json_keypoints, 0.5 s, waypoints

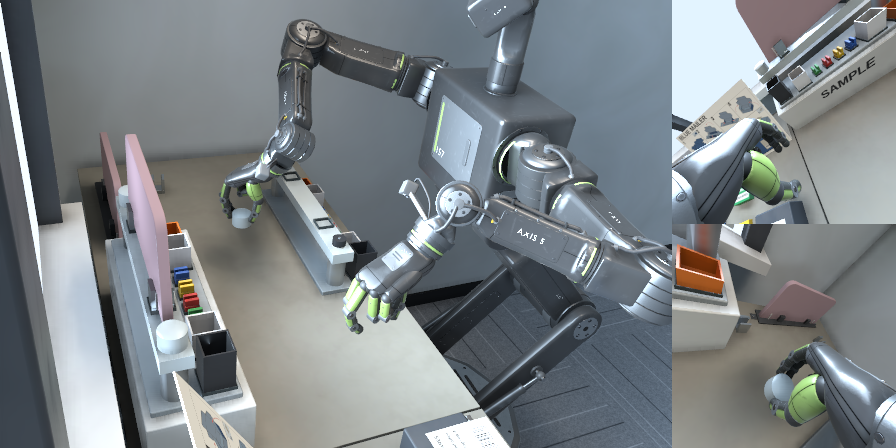R 510 -131 121, 1 -1 -100, 75 -66 1, 34, tips 15 22 124, 24 69 126, 7 71 125, -10 42 56, -22 42 51. L 412 362 224, 0 1 -100, -99 -13 0, 51, tips 15 -14 124, 24 -80 125, 6 -80 125, -10 -41 66, -21 -39 60. Base. Camera 793 1056 879, -33 -78 -53, -94 33 10
{"right": {"points": [509.1, -130.0, 241.3, 490.1, -113.1, 121.0, 530.4, -148.5, 121.6], "thumb": [15.3, 21.7, 124.1], "index": [24.1, 69.5, 125.5], "middle": [6.5, 71.4, 124.8], "ring": [-10.3, 42.2, 55.9], "little": [-21.9, 41.7, 51.0]}, "left": {"points": [412.7, 360.8, 343.6, 377.3, 357.4, 223.6, 447.6, 366.4, 223.5], "thumb": [15.1, -13.9, 124.5], "index": [23.9, -79.9, 125.1], "middle": [6.2, -79.5, 125.4], "ring": [-9.7, -40.5, 65.5], "little": [-21.4, -39.1, 59.6]}, "base": [0.0, 0.0, 0.000]}

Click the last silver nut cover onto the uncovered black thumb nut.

{"right": {"points": [360.1, -13.6, 294.3, 345.1, -1.4, 174.3, 374.2, -27.0, 174.3], "thumb": [17.6, 49.8, 115.9], "index": [21.7, 54.1, 121.4], "middle": [6.2, 57.7, 120.0], "ring": [-10.6, 42.4, 55.7], "little": [-21.5, 41.7, 50.8]}, "left": {"points": [412.6, 360.9, 343.5, 377.1, 357.5, 223.5, 447.8, 366.6, 223.5], "thumb": [14.9, -13.2, 124.2], "index": [24.0, -80.0, 125.2], "middle": [6.2, -79.6, 125.4], "ring": [-9.8, -40.5, 65.2], "little": [-21.0, -39.2, 59.1]}, "base": [-0.1, 0.0, 0.000]}
